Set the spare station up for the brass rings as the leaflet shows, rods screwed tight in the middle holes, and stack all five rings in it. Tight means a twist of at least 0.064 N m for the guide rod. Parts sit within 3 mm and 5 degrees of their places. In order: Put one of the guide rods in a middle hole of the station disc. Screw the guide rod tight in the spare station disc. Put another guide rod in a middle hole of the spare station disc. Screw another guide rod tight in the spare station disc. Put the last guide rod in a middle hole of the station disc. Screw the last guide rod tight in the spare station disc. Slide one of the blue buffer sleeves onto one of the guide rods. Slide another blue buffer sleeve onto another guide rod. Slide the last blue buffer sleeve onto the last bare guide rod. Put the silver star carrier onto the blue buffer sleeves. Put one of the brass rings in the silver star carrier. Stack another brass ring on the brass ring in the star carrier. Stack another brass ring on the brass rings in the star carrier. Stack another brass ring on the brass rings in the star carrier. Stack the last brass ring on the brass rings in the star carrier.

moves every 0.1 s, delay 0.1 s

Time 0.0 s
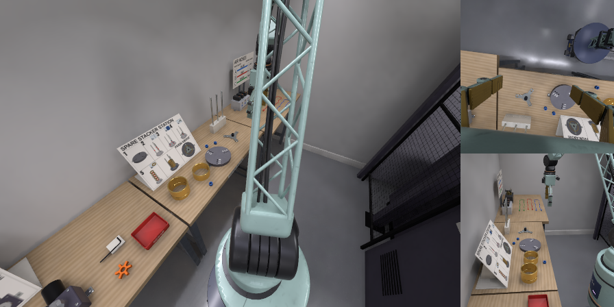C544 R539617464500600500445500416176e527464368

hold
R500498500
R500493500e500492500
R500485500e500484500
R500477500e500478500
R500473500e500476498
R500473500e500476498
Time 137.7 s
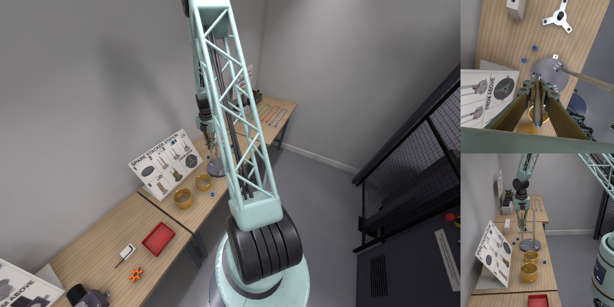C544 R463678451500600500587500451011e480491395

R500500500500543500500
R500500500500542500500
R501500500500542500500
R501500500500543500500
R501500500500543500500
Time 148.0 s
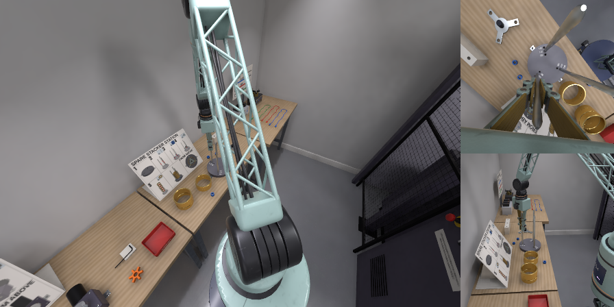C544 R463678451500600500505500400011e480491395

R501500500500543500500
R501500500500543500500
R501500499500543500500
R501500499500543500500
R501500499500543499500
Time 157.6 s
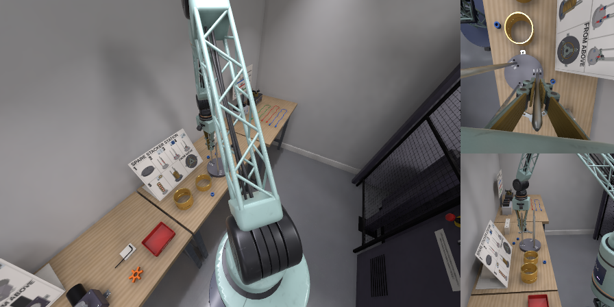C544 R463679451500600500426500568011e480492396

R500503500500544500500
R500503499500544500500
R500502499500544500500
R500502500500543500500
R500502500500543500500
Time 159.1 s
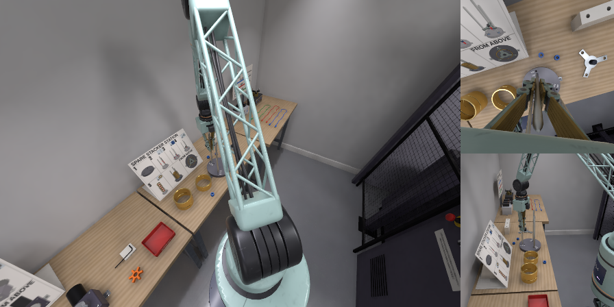C544 R463679451500600500585500552011e480492396

hold
hold
hold
hold
hold
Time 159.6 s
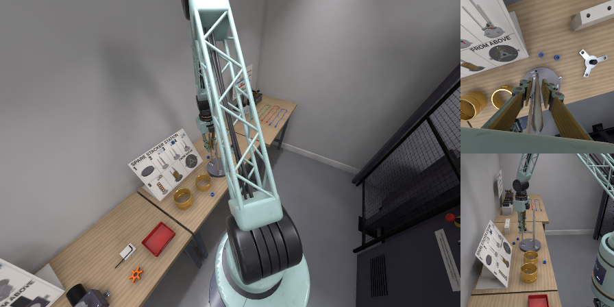C544 R463680451500600500585500552026e480492396

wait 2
R500499500
R500495500e500495500
R500487500e500487500
R500478500e500479499
R500473500e501475498
R500473500e501475498
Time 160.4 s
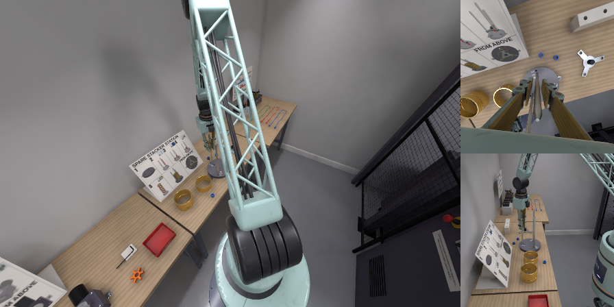C544 R463679451500600500585500552026e480492395

R500477500e500477499
R500479500e500479500
R500480500e500480501
R500483500e499482503
R500490500e499488504
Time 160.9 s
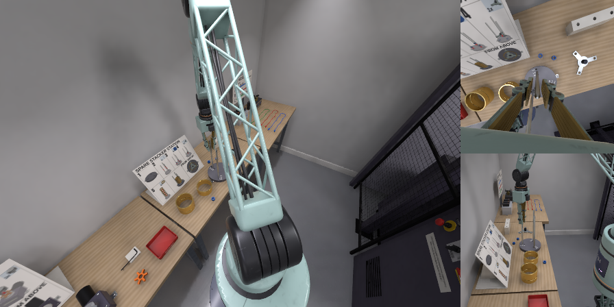C544 R463678451500600500585500552026e480491395

hold
hold
hold
hold
R500498500500499500500
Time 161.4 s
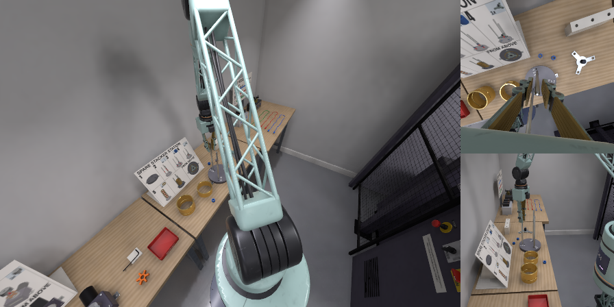C544 R463680451500600500585500552026e480492396

R500489500500493500500
R500478500500486500500
R500464500500478500500
R500457501500473500500
R500458502500473500500
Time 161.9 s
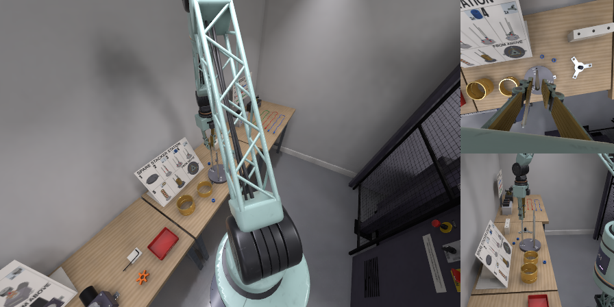C544 R463674451500600501577500563026e481487391

R502466504499476500500
R504480515499477501500
R506494527500477502500
R509509539501477504500
R511521544501477505500
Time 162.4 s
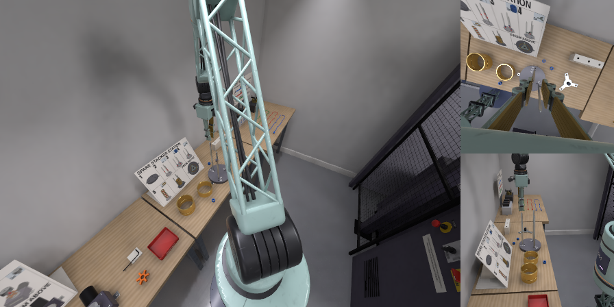C544 R465657457498600501538500593026e486480385

R512532543501479507500
R512539539502481508500
R512545530502483508500
R512550522502484509506
R510554514502486510500
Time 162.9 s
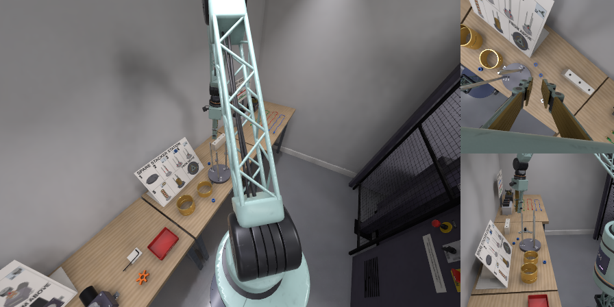C544 R470673476488599498501502600026e494498404

R509555509502488512512
R507555505500487514500
R506555505499486515506
R503552505497487517500
R501548504496489519500
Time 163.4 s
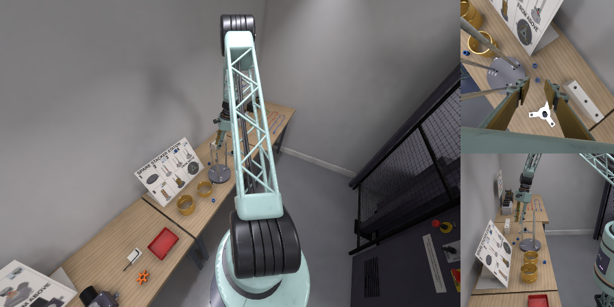C544 R475700481470595491475502597046e505523422

R500544503495492519500
R498542501495495518500
R496535499497498515500
R496526499498500510500
R496516498
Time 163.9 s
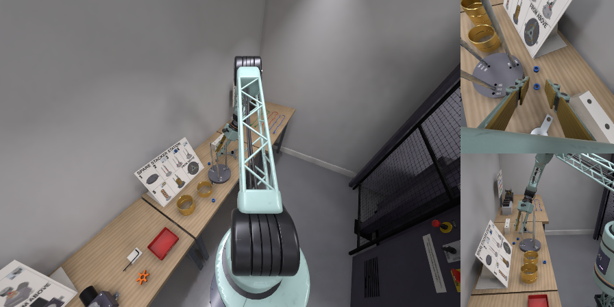C544 R474722482447582476461501592046e517555436

R496509498
R498506499501501501500
hold
hold
hold
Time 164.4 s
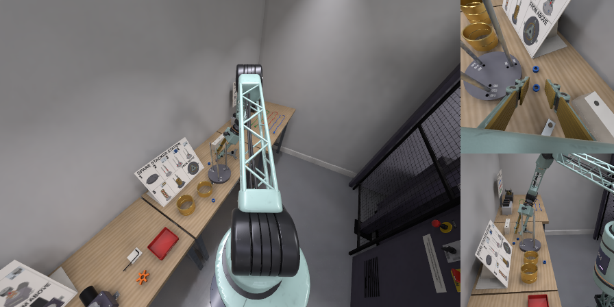C544 R473727482443579476461500592046e519561438

hold
R496507498
R493514497
R492521496
R494521498
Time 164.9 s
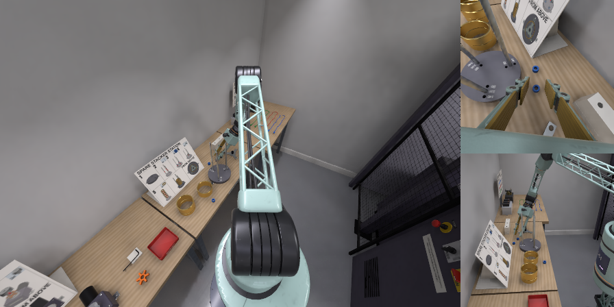C544 R471729481443579476461500592046e518563438

R497517498
R498512499
R500508499
R500505500
R500502501
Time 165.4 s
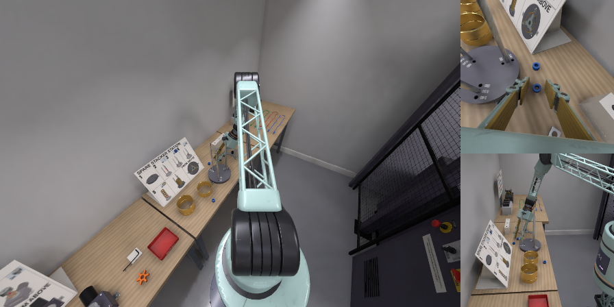C544 R470737480443579476461500592046e517570439

hold
R500500500500500500465
R500500500
R500500500
hold
hold
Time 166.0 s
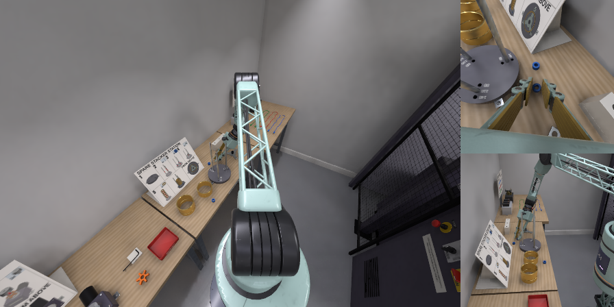C544 R470738480443579476461500592022e517570439

hold
hold
hold
R500489500
R500477500
R501461499
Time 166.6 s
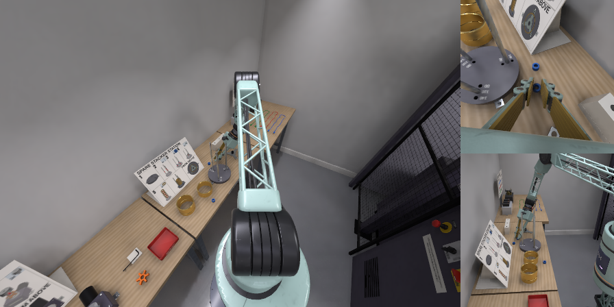C544 R469735480443579477462499592021e517569439

R502453498
R503447496
R503445495
R503445494
R505445492
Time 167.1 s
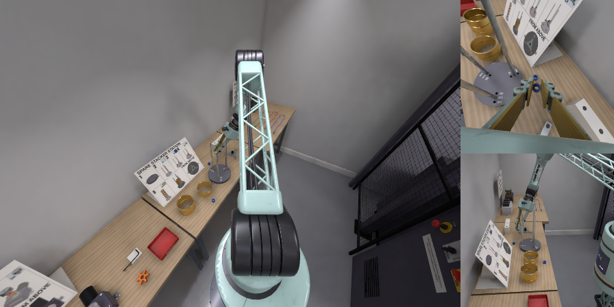C544 R471713479443579478462498593021e517547433

R507446490
R507446489
R508446488
R509446486
R510447486
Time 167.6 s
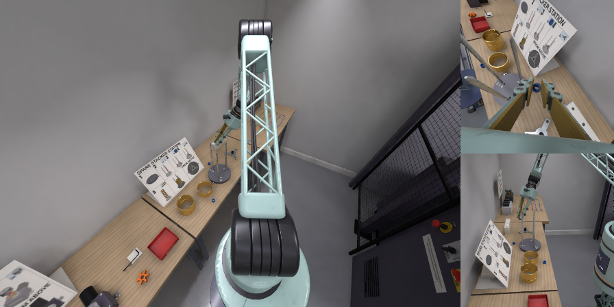C544 R474683474443579478462498593021e520523423

R511448485
R513449482
R516452478
R519460473
R522470470
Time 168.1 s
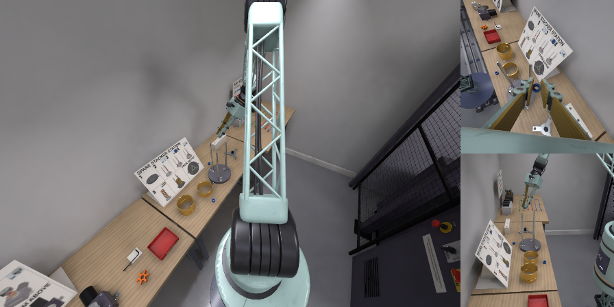C544 R480659466443579478462498593021e523501409

R522486469
R520500471
R514510479
R509512488
R504510495498499499500
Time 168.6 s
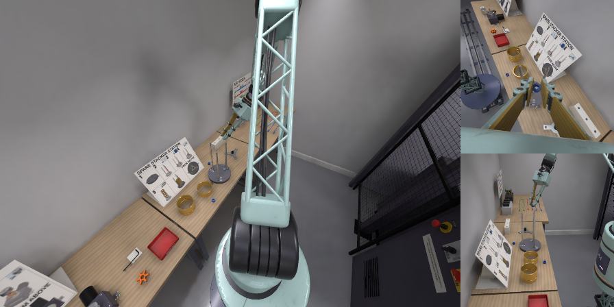C544 R490653451442579478462499593021e530492400

R501507498
R500504499
hold
hold
hold
R501506500
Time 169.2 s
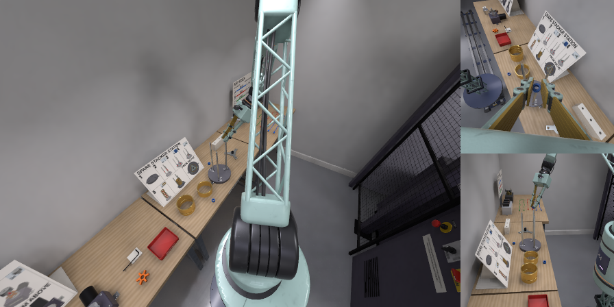C544 R491656450443579476461500592021e530494402

R502512500
R501518500
R501520500
R500525500
R500530500
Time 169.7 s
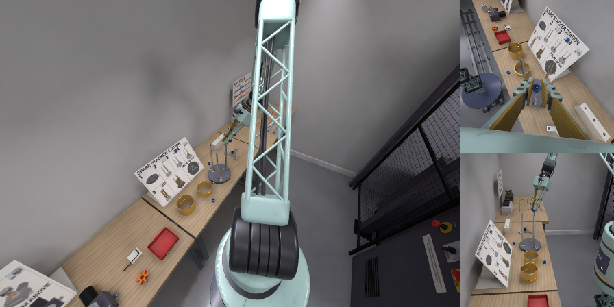C544 R491662450443578476461500592021e531498405

R500542500
R500551500
R500557500
R501559499
R501559499
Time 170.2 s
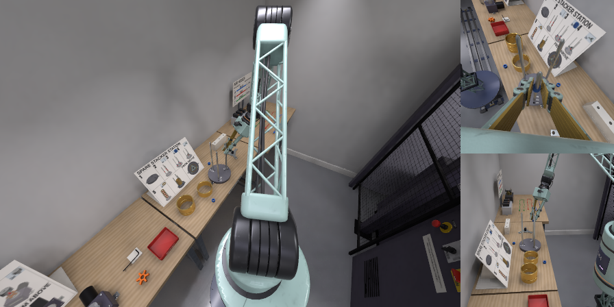C544 R491684450443578475461501592021e532514417

R500560499
R500559500
R500558500
R500554499
R500547499
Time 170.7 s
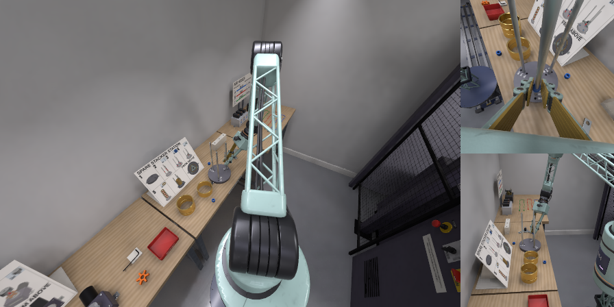C544 R491717450443578473460502592021e534539429

R501534499
R500523498
R501513499
R500508499500500499515
R500504499
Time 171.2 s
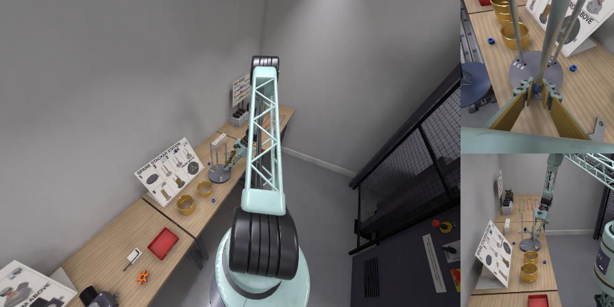C544 R491731450443578476462500592021e535552434

hold
R500500501
hold
hold
hold
R510496504
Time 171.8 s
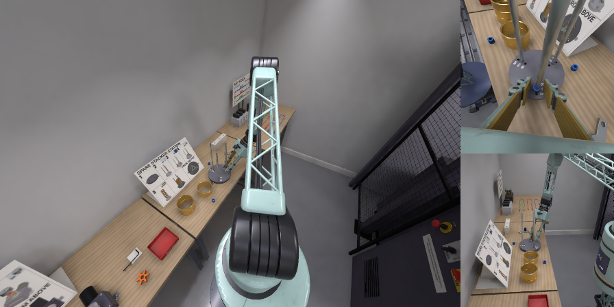C544 R491732450443579476461500592036e535553434

R520492509
R526487514500499500500
R522485518500497500500
R509480527500492500500
R494477533500486500505
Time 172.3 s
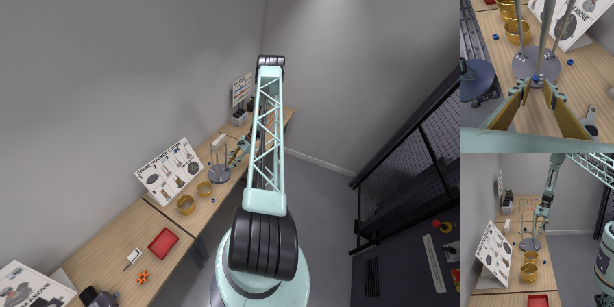C544 R501726456443579475459500591036e541551433

R474479534500479499500
R459485528500474499508
R449493522500476499500
R444499517500481500500
R442504511500488501500
